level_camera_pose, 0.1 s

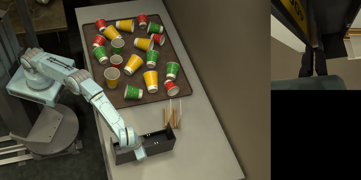R 108 1383 633, 44 89 14, -31 1 95, 5. Base. Camera 2335, 4 82 58, 100 -5 0
R527846408544589514469501595005 B500500500

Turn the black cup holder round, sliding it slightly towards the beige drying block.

R527848408545588514470500595000
